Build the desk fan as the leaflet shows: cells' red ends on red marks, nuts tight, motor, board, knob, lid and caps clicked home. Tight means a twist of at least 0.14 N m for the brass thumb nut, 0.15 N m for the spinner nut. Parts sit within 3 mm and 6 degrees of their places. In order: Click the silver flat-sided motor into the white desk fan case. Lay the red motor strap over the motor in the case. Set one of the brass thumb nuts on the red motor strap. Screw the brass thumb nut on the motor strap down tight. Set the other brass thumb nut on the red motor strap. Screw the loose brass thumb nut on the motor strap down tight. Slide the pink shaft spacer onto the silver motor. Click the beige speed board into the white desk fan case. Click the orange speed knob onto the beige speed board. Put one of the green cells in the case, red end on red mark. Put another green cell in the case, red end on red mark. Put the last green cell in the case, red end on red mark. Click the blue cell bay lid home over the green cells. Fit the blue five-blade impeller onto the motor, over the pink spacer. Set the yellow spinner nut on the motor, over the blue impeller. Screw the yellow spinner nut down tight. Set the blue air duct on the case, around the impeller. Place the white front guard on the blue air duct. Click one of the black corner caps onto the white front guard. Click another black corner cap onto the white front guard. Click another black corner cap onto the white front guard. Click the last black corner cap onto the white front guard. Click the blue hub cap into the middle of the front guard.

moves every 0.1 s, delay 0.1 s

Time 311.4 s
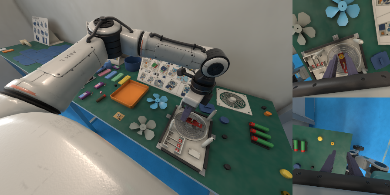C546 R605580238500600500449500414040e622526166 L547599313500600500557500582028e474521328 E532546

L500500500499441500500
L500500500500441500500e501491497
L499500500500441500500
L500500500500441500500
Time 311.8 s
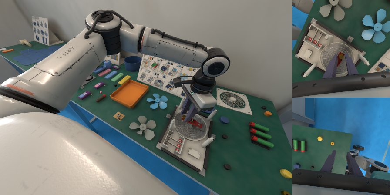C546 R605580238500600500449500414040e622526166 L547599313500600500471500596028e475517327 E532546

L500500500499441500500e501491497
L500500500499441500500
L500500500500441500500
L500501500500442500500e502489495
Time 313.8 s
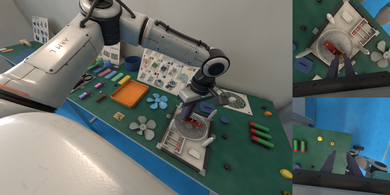C546 R605580238500600500449500414040e622526166 L547600313500600500402500478018e476511325 E532546

L500500500500559500500e498509504
L500500499500558500500
L500500499500558500500
L500500500500559500500e500507502
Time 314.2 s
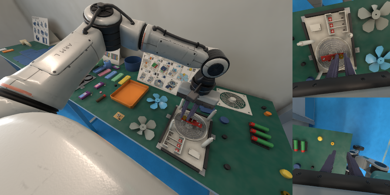C546 R605581238500600500449500414040e622526166 L547600313500600500421500562018e475516327 E532546

L500500500500559500500
L500500500500559500500
L500500500500559501500e499507502
L500500500500559501500
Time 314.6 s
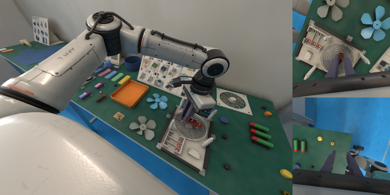C546 R605580238500600500449500414040e622526166 L547600313500600500499500600018e474520328 E532546

L500500500500559500500e500504501
L500500500500559500500
L500500500500559500500
L500500500500559500500e498507502
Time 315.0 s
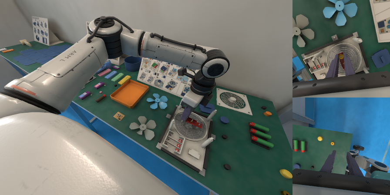C546 R605580238500600500449500414040e622526166 L547600313500600500577500563018e474522329 E532546

L500500500500559500500
L500500500500559500500e499504501
L500500500500559500500
L500500500500559500500e499504501
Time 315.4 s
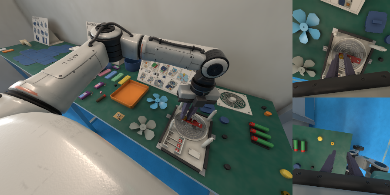C546 R605580238500600500449500414040e622526166 L547600313500600500598500479018e474525329 E532546

L500500500500559500500
L500500500500559500500
L500500500500559500500e501503500
L500500500500556500500
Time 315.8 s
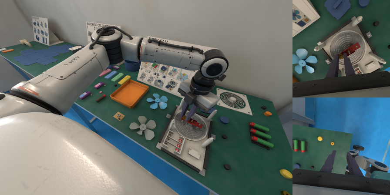C546 R605580238500600500449500414040e622526166 L547600313501600500546500411018e474527330 E532546

L500500500501535500500
L500500500501512500500
hold
hold
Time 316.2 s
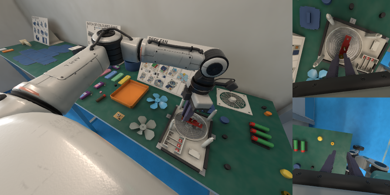C546 R605580238500600500449500414040e622526166 L547600313500600500494500400018e474528330 E532546

L500500500500500500510
hold
hold
hold
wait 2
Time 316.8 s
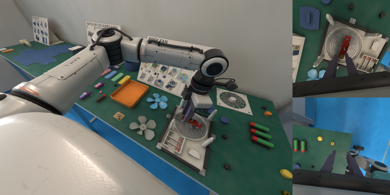C546 R605580238500600500449500414040e622526167 L547600313500600500494500400028e473528330 E532546

L500500500500488500500
L500498500500467500500e501494499
L500498500500453500500
L500499500500448500500
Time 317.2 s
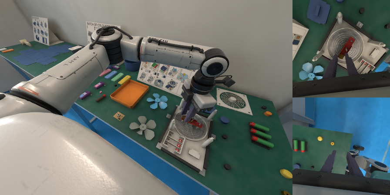C546 R605580238500600500449500414040e622526166 L547599313501600500526500403028e474527330 E532546

L500500500500447500500e501495499
L500500500500447500500
L500499500500448500500
L500500500500448500500e500495499
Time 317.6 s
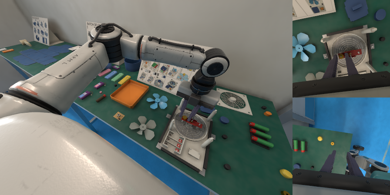C546 R605580238500600500449500414040e622526167 L547599313500600500587500451028e474525329 E532546

L500500501500447500500
L500500500500447500500e503494498
L500500500500448500500
L500500500500448500500e502493498
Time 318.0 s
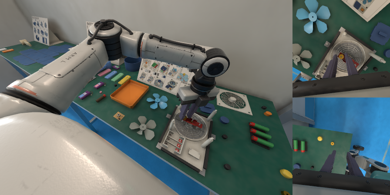C546 R605580238500600500449500414040e622526166 L547599313500600501596500529028e474523329 E532546

L500500500500448500500
L500500500500448500500
L498500500500447500500e499494499
L494500500500447500500
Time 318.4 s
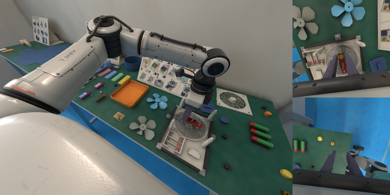C546 R605580238500600500449500414040e622526167 L547599313500600501547500588028e474521328 E532546

L494501500499460500500
L497502500499481500500
L499504500
L500504500
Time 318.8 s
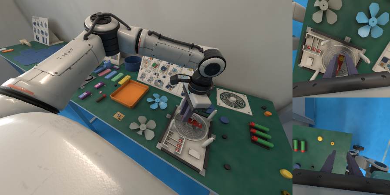C546 R605580238500600500449500414040e622526166 L545600313500600500501500600028e473520329 E532546

L500503500500500500472
hold
hold
L500500500
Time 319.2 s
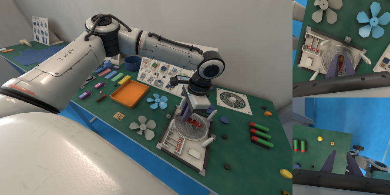C546 R605580238500600500449500414040e622526167 L545601313500600500501500600018e473520329 E532546

hold
hold
L500500501500511500500e501497499
L500500502500529500500
L501500503500541500500
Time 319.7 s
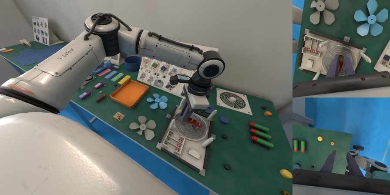C546 R605580238500600500449500414040e622526167 L545601314500600500514500599018e473520329 E532546

L501500503500545500500
L502500502500546500500e499504501
L502500502500546500500
L502500501500536500510
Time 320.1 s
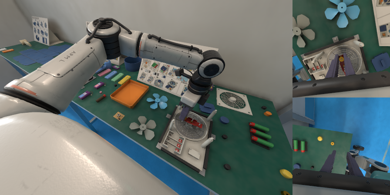C546 R605580238500600500449500414040e622526166 L546601315500600500573500568018e473522329 E532546

L501500500500517500500
L500500500
hold
L499500500500489500500
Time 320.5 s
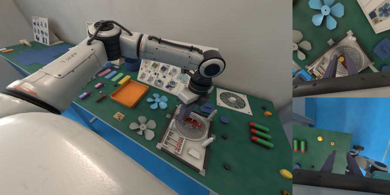C546 R605580238500600500449500414040e622526167 L546601315500600500587500549028e473524329 E532546

L498500499500471500500e499494499
L498500498500459500500
L499500497500455500500
L499500498500454500500e500494499
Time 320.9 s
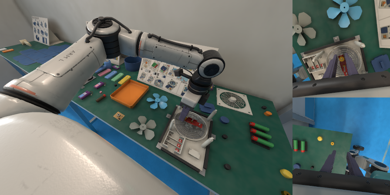C546 R605580238500600500449500414040e622526167 L545601314500600500557500582028e473522329 E532546

L499500498500454500500
L500500497500464500472
L500500498500483500500
hold
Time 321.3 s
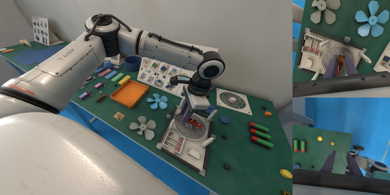C546 R605581238500600500449500414040e622526166 L545601313500600500502500600028e473520329 E532546

hold
hold
hold
L500500501500510500500
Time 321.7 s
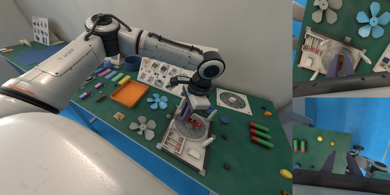C546 R605581238500600500449500414040e622526166 L545601313500600500501500600018e473520329 E532546

L500500502500529500500e498502501
L501500503500542500500
L501500503500545500500
L502500503500546500500e500505501
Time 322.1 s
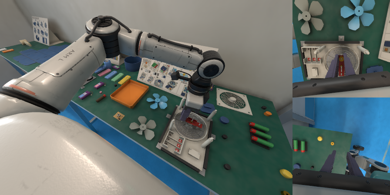C546 R605580238500600500449500414040e622526167 L545601314500600500546500589018e473521329 E532546

L502500502500546500500
L502500501500535500510
L501500501500517500500
L500500500
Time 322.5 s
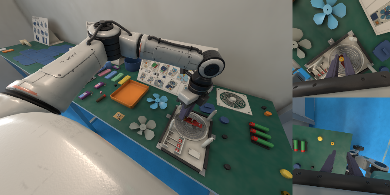C546 R605580238500600500449500414040e622526166 L546601315500600500586500550018e473524329 E532546

hold
hold
hold
L499500500500490500500e500495499
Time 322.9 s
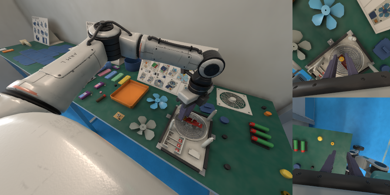C546 R605580238500600500449500414040e622526166 L546601315500600500587500549028e473524329 E532546

L498500499500471500500
L498500498500458500500
L499500498500455500500e500495499
L499500497500454500500
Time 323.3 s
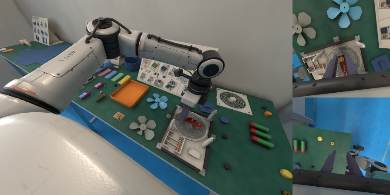C546 R605580238500600500449500414040e622526167 L545601314500600500556500583028e473522329 E532546

L499500497500454500500e501493498
L499500497500465500472
L500500499499483500500
L500500500
